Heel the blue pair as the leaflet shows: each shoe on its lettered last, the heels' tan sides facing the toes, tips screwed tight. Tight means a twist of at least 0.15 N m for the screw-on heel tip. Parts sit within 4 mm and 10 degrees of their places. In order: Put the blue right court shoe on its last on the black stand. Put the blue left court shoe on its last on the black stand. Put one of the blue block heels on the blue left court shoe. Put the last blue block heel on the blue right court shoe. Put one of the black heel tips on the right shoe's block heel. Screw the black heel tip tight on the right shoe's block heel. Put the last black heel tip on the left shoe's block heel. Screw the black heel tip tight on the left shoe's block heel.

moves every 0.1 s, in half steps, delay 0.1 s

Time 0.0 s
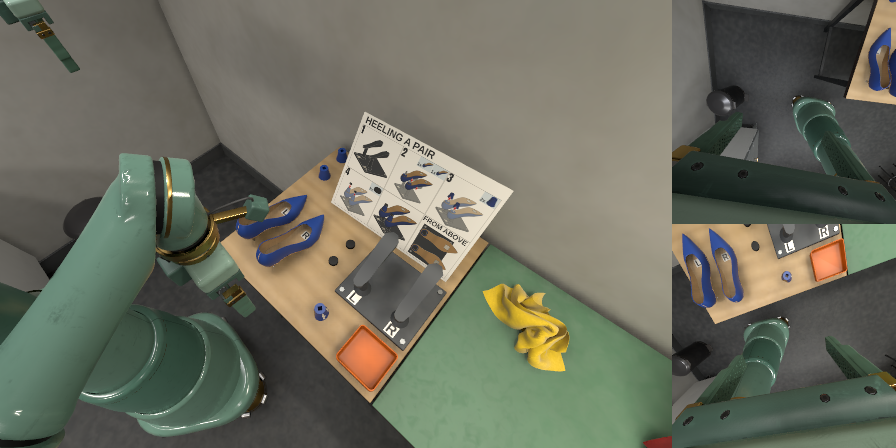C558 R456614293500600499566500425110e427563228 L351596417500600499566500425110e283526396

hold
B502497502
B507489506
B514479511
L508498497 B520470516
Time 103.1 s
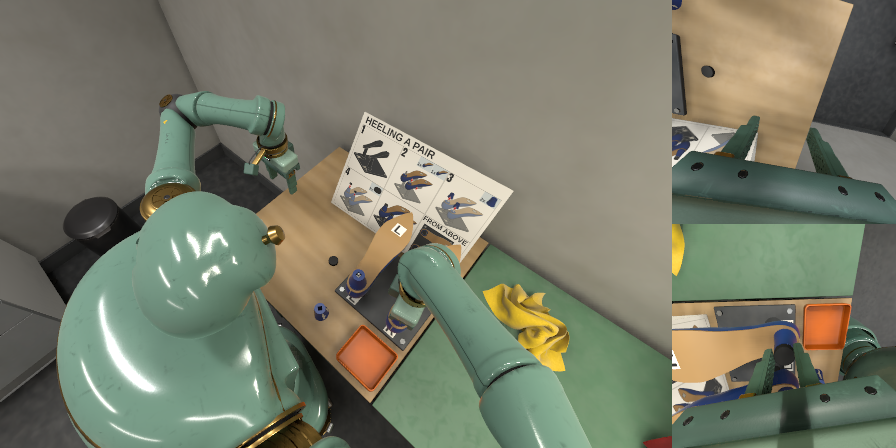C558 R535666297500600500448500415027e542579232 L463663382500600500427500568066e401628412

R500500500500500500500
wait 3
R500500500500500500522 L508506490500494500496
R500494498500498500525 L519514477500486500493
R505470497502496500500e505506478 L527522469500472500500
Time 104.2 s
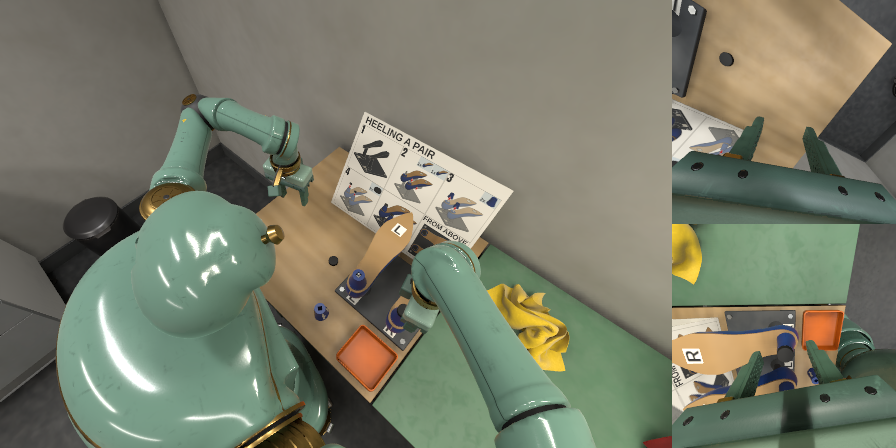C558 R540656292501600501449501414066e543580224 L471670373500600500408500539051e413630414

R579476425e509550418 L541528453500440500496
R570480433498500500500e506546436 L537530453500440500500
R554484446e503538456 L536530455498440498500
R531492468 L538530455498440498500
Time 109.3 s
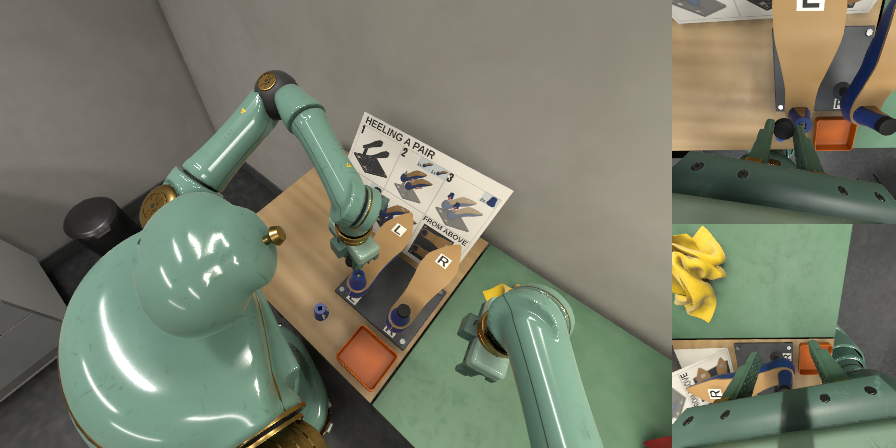C558 R558651274500600500450500414066e545594203 L508661323500600500559500419027e471596385

L514496474498478500500
L507500485498490500500
hold
L498498500
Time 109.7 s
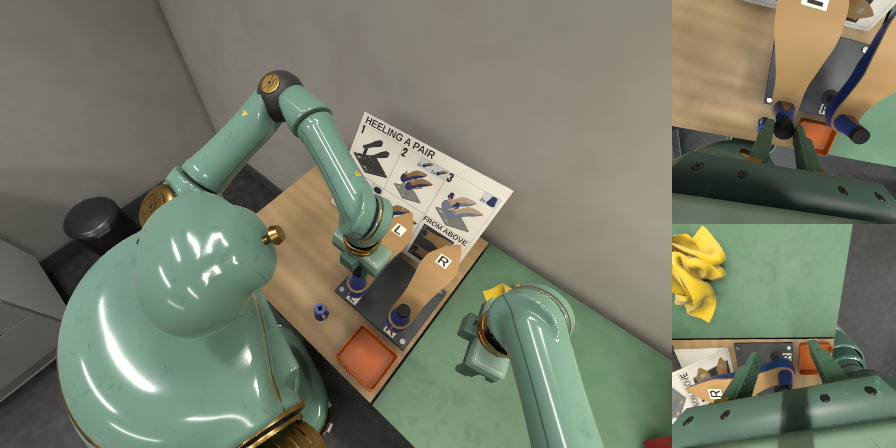C558 R558651274500600500450500414066e545593203 L511660318500600500574500432027e473593379

hold
hold
hold
L500502500
L502506502
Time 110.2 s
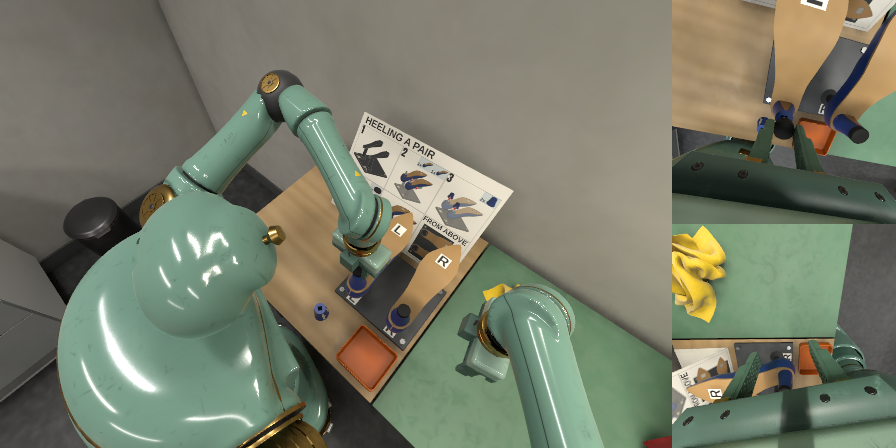C558 R558651274500600500450500414066e545593203 L511660318500600499573499432027e473593379

L502508502
L500510502
L498510500
L498510500
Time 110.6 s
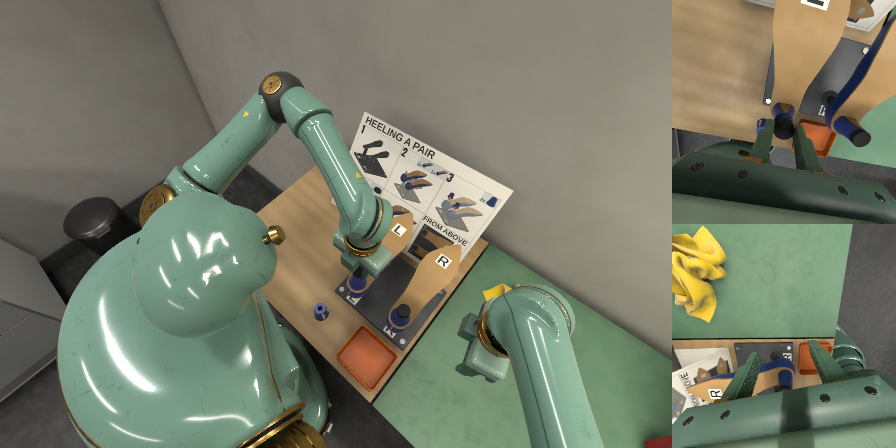C558 R558651274500600500450500414066e545593203 L511661318500600499573499432027e474594380

L498508500
L500508500
L500510500
L498510500
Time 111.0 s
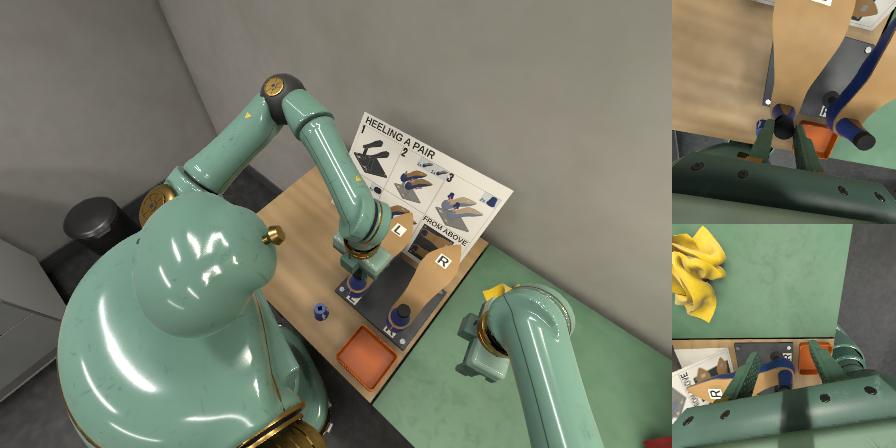C558 R558651274500600500450500414066e545593203 L511664318500600499573499432027e474595380

L498506500
hold
L500500500
hold
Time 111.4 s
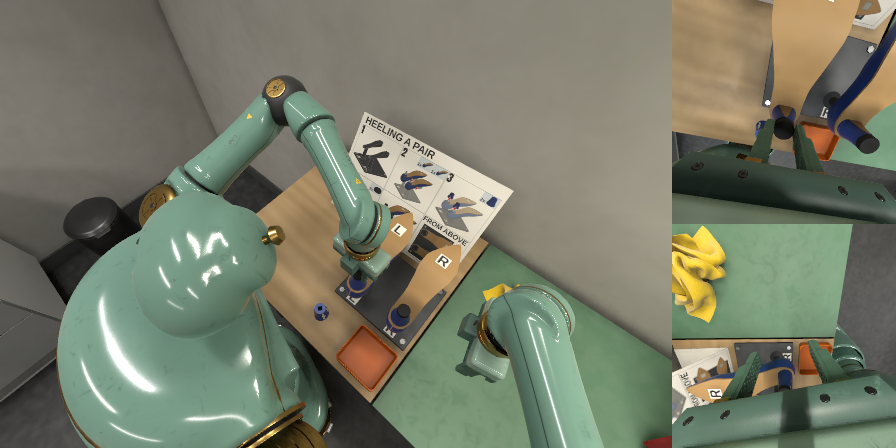C558 R558651274500600500450500414066e545593203 L511665318500600500573499432027e475596380

hold
L500500500502546500500
L500500500502592498500
L500500500500610498500e516558514
L500500500500612500500
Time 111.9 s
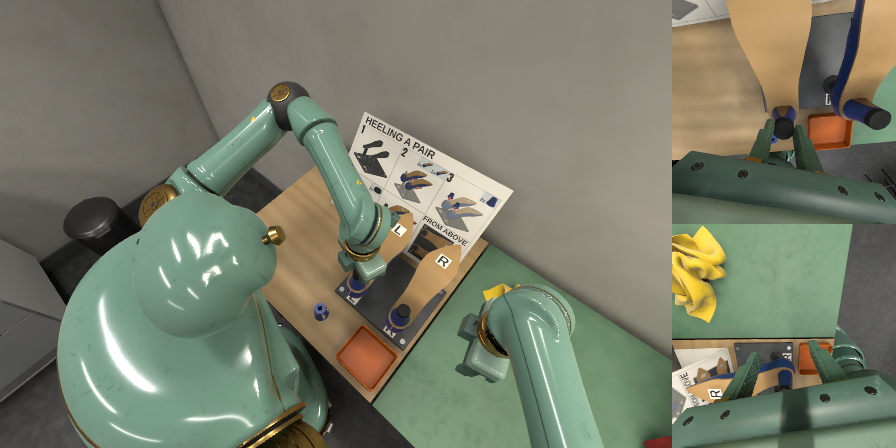C558 R558651274500600501450500414066e545593203 L511665318501600500539500408027e476600381

L500500500502614500500
L500500500502612500500
L500500500502612500500e514556501
L500500500500612498500
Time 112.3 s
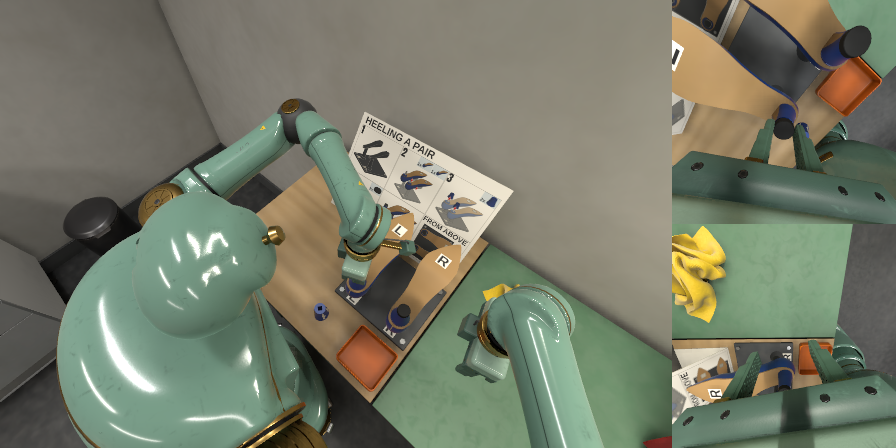C558 R558651274500600501450501414066e545593203 L511665318500600500467500405027e479611383

L500500500500612498500
L500500500502612498500e509550496
L500502500502614498500
L500502498502614498500e511552488
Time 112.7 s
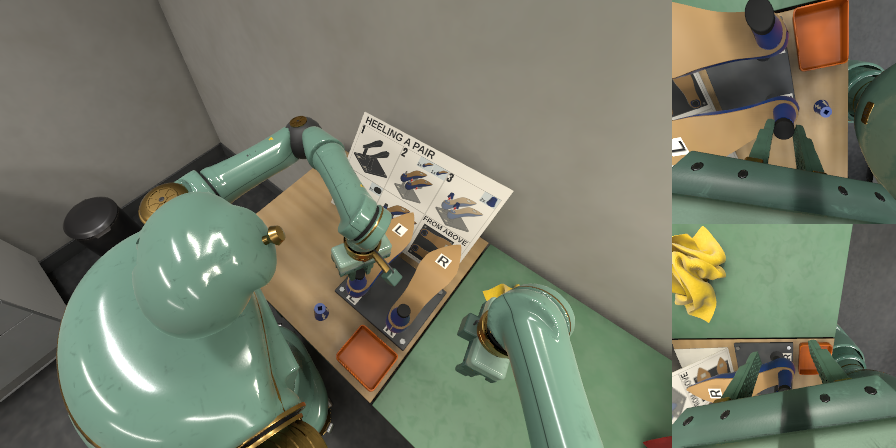C558 R558651274500600501450501414066e545593203 L511665318500600499408500460027e481623383

L498502500502612498500
L498502500502612500500e503522495
L498502500502612500500e500504498
L498502500500612498500e500500500
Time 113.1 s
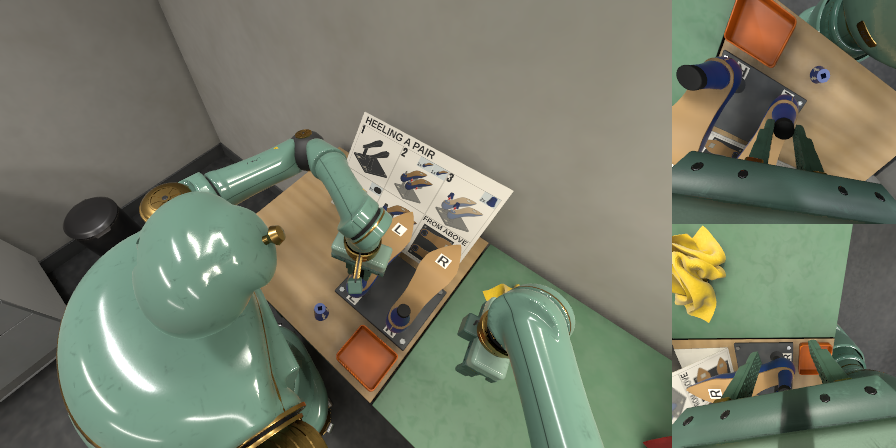C558 R558651274500600500450500414066e545593203 L511665318500600500409500541027e482631381

L498502500500612498500e500500502
L500502500500612500500e500496502
L500502500502614500500e500498500
L498502500500614500500e498502502
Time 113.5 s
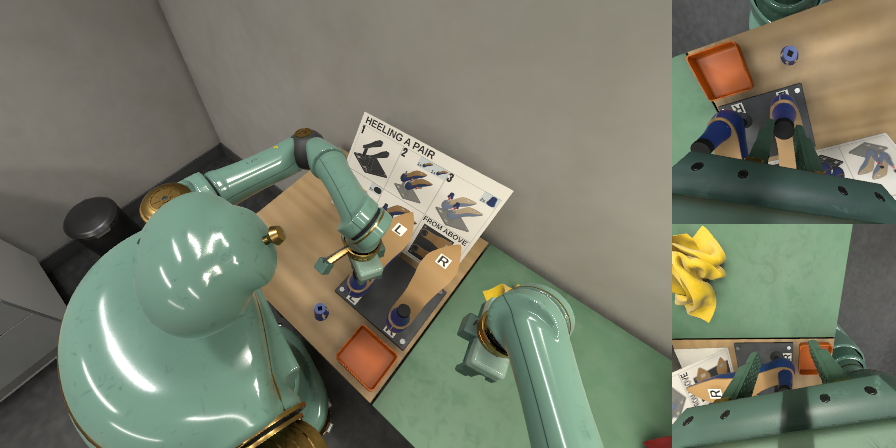C558 R558651274500600500450500414066e545594203 L511665318500600500479500598027e482630381

L498502500500614500500e498502502
L500502500500612500500e500502502
L500500500500612498500e500502500
L500500500500606498515e500500500
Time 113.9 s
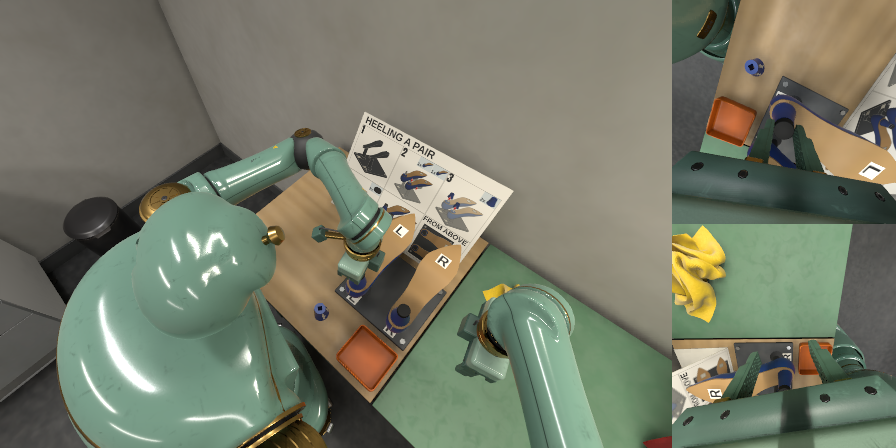C558 R558651274500600500450500414066e545593203 L511665318500600500550500587027e482630381

L500500500502566498514
hold
L498498500500504500500
L498500500500492500500
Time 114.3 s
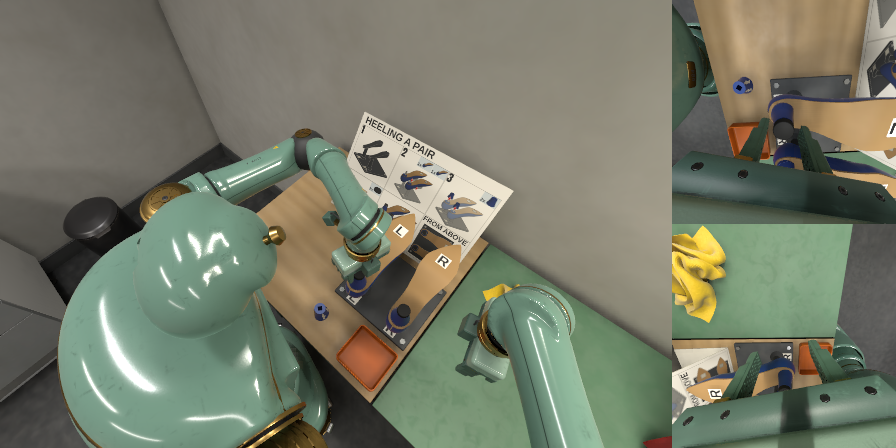C558 R558651274500600500450500414066e545593203 L511665318500600500585500552041e482630381

L498500500500454500500
L498498500498412500500
L498498500498392500500
L500500500498388500500
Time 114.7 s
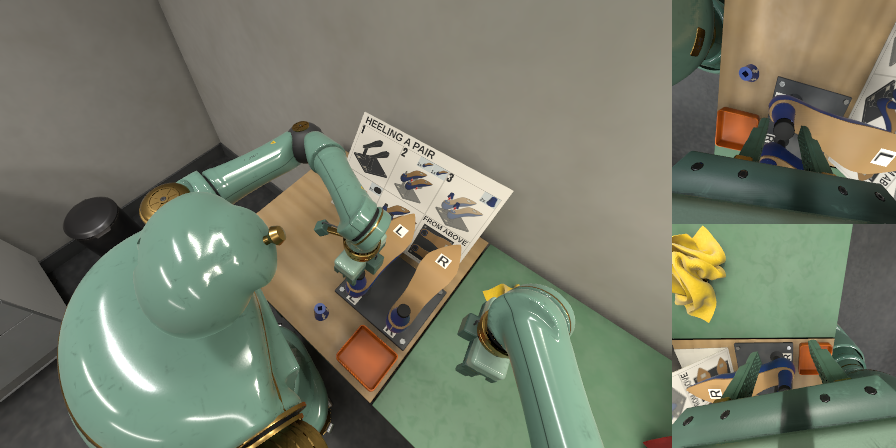C558 R558651274500600500450500414066e545593203 L511665318500600500556500583041e482626382

L500498500498388500500
L498498500498388500500
L498498500500386500500
L500498500500388500500e491452494
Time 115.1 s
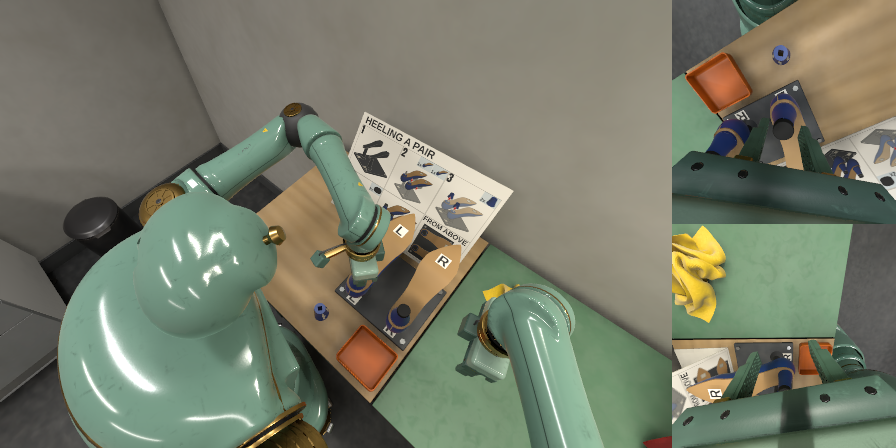C558 R558651274500600500450500414066e545593203 L511666318500600500477500597041e479614383

L500498498498388500500
L498500498498388500500
L498498500498388500500
L498498500498388500500
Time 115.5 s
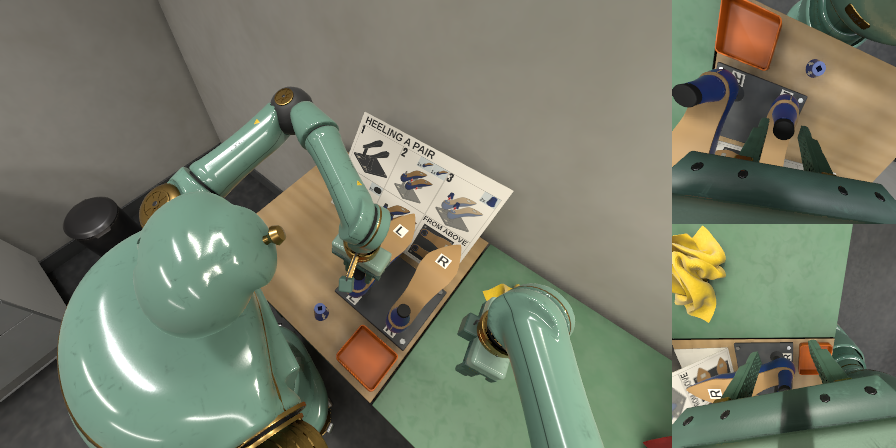C558 R558651274500600500450500414066e545593203 L511666318500600500412500548041e477604382

L498498500498388502500
L498498500498388502500
L498498500500390500500
L498498500500390500500
